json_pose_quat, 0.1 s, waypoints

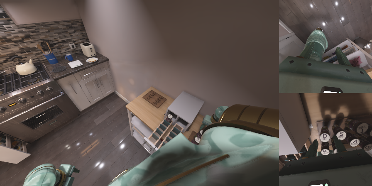R 76 -582 1021, -1 1 -100, -94 -35 1, 51. L 271 235 1017, 0 -1 -100, 82 -57 1, 71. Base. Head -31 45. Camera 82 -42 1660, 61 -37 -70, -52 -85 0
{"right": {"position": [0.076, -0.582, 1.021], "rotation": [0.001, 0.821, -0.571, -0.007], "gripper": 0.051}, "left": {"position": [0.271, 0.235, 1.017], "rotation": [0.003, 0.886, 0.463, 0.001], "gripper": 0.071}, "base": [0.000, 0.000, 0.000], "head": [-0.549, 0.782]}

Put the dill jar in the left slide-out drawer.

{"right": {"position": [0.079, -0.577, 0.991], "rotation": [0.002, 0.824, -0.566, -0.008]}, "left": {"position": [0.272, 0.235, 1.018], "rotation": [0.002, 0.884, 0.467, 0.002]}, "head": [-0.546, 0.781]}
